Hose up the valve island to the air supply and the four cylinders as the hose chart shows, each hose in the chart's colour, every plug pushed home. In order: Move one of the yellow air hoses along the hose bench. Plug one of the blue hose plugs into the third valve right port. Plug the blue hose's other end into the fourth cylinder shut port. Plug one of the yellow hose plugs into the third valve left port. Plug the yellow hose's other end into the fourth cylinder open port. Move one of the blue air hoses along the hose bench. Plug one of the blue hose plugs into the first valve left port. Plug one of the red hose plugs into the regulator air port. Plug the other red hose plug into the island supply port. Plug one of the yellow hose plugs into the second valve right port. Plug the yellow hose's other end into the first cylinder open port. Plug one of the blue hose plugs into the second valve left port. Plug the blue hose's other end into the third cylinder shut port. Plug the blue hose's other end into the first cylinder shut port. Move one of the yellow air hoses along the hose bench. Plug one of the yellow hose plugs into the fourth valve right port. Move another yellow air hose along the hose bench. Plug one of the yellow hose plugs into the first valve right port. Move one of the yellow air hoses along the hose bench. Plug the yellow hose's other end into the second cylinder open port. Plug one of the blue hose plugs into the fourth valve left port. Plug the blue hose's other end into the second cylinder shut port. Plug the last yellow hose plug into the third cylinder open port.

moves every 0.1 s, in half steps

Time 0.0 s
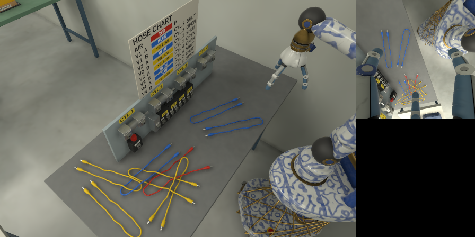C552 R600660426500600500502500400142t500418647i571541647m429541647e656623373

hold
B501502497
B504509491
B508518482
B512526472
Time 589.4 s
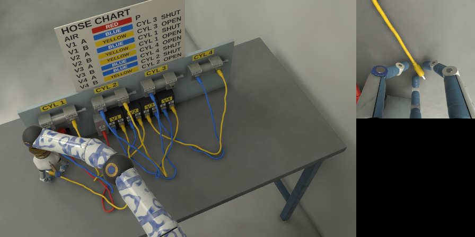C556 R378842426500600501401500486034t500475647i522513647m478513647e451772390

R500508500i496497500
Rt500505500i496497500m504497500
Rt500504500i496498500m504498500
Rt500504500i496498500m504498500
Rt500505500i496498500m504498500
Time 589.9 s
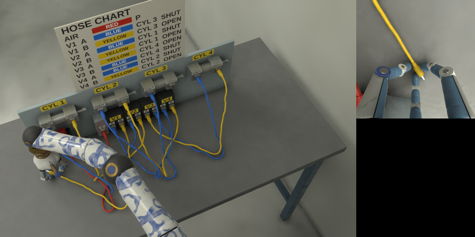C556 R378842426500600500401500486022t500481646i516510646m484509646e451772390

Ri496498500m504498500
R500510500t500504500i501500500m504498500
R500512500t500504500m499501500
R500514500t500504500m499501500
R500516500t500499500i499499500m501499500
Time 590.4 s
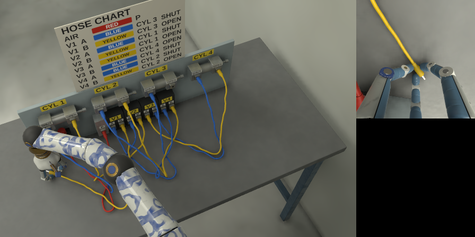C556 R378842426500600501401500486017t500487646i516510646m485509646e451772391

Rt500507496i488492494m513492494
Rt500516491i477486486m523486486
R500516500t500522487i472484480m527485480
Rm522492485
Ri474483482m517497490
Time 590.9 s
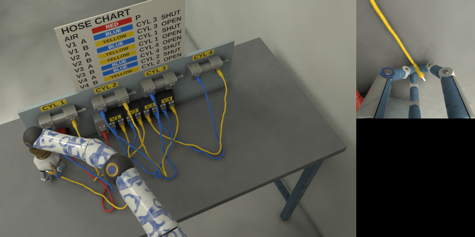C556 R378843426500600500401500486006t500490644i514509644m493500641e451772391

Rt500518489m518498490
R499512503i475481482
R499506503
R499500503i475480481m518499490
R499490503
R498480501t501518489i474479480m519500490
R500472500t501517489i474478478
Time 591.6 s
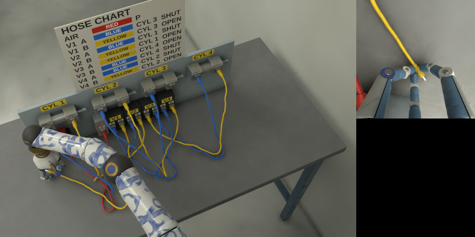C556 R378841426500600500401500486006t500491644i514509645m493500642e451771390

R500470500
R500470500t501517489i473477477m518501490
R499474498
R499486498
R500496500t501517489i474477478m518502491
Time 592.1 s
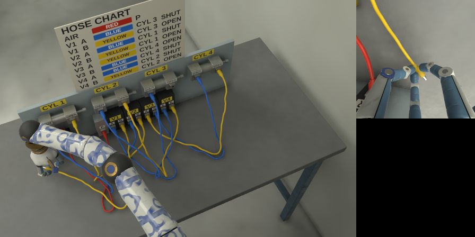C556 R378834426500600500401500486006t500491644i515509645m493501642e451769389

hold
Rt501517489i474477478m517503492
Ri471484480m520491485
hold
hold
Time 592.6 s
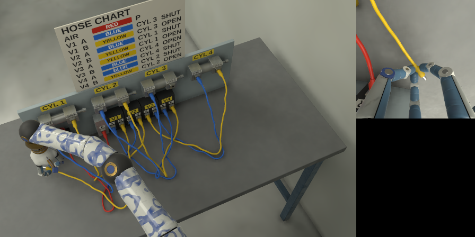C556 R378834426500600500401500486006t500491644i513510645m493500642e450769389

hold
hold
hold
R500498491
R499496482
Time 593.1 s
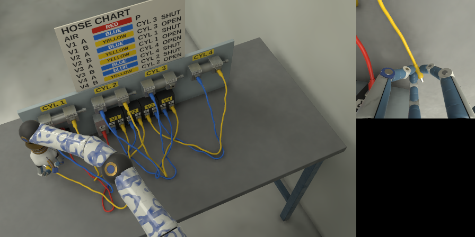C556 R378834425500600500401500486006t500491644i511511645m492499642e451768389

R498490467
R498486454
R501476438500502500500e518456495
R505462429500506500500e524444489
R516446425500508500500
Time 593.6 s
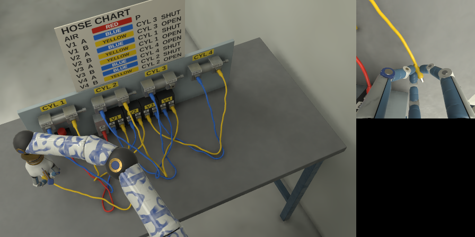C556 R377828411500600501401500488006t500491644i511511645m492499642e456758388

R526434427500510500500
R540426435500512500500
R554422448497514499500
R570424465498516501500
R581430481500516500500
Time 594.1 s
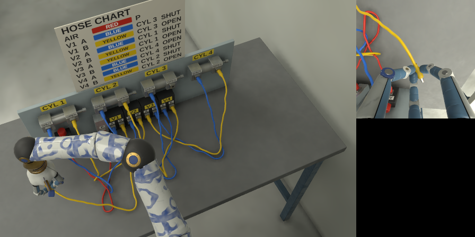C556 R390809396498600503400498500006t500491644i511511645m492499642e471738384

R592438498499516498500
R601444511499516498500
R608448519500516500500
R609450521500516500500i476480481
R610450523500516500500
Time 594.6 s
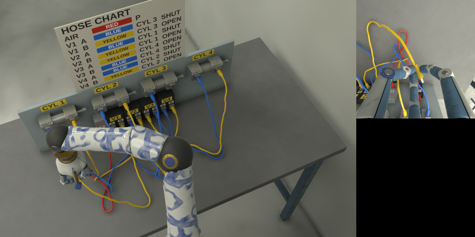C556 R417794398497600504401497515005t500491644i511511645m492499642e497724375

R612452526500514500500
R610458532500514500500
R606464541499516498500
R603472551499516498500
R603478560500516500500
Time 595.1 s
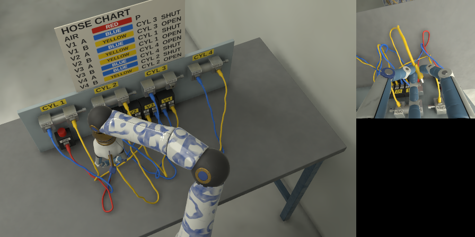C556 R446784408497600506404496529005t500491644i511511645m492499642e518718363

R600486567503516501500
R599490574503516501500
R600494576500516500500
R597496575502516499500
R595498579503516501500
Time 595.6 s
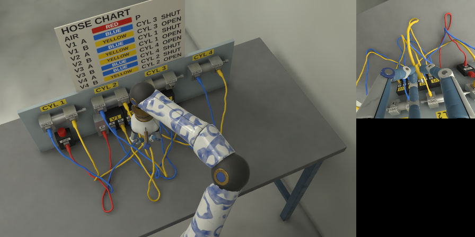C556 R473782427496600507410494543005t500491644i511511645m492499641e529722362

R593500579503516501500
R591506585503516501500
R582510585503514501500
R571516589503514501500
R558518591503516501500i477479481m522495485
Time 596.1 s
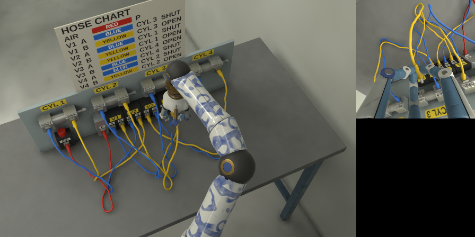C556 R496784450495600508417492555005t500491644i511511645m492498641e534731372

R539520593503516501500
R523520592504516500500
R503522585504512500500
R490522574503510501500
R484526559503508501500
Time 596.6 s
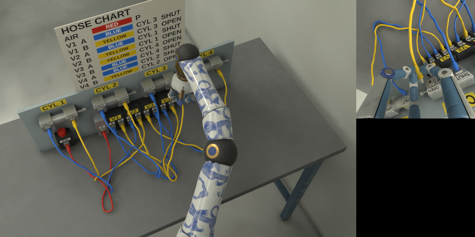C556 R501789472495599509425490565005t500491644i511511645m492498641e524745390

R485528549504506500500
R488524533
R489520522
R493512513
R498508508
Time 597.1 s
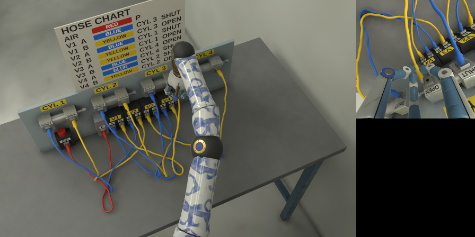C556 R498796481495599511426489567005t500491644i511511645m492498641e517752396

hold
hold
hold
R501502502502494499500
R499504503501486497500
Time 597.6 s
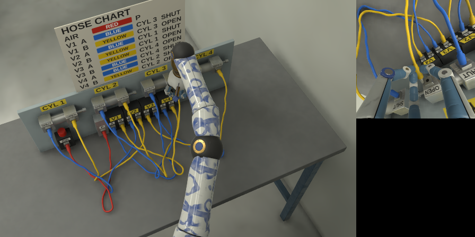C556 R498796482495599512424489564005t500491644i511511645m492498641e517752396

R499508503501476497500
R497510504501470497500m522496485
R499508503501474497500
R498506501501480497500
hold
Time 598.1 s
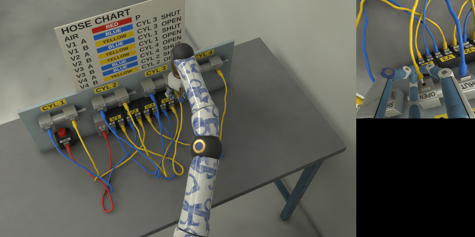C556 R498799482495599511412491546005t500491644i511511645m492498641e517754397

Rm522496486
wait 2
R499498503
R497496504
R495500507
R497504511
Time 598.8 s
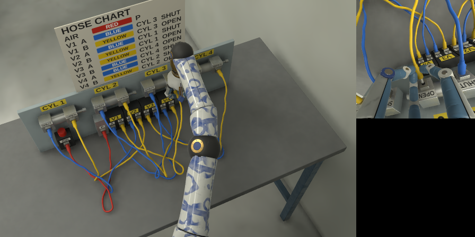C556 R497798483495599511412490546005t500491644i511511645m492498641e515755398

R499506510
R498506508
R499504507
R498500508
R498498505i476479480
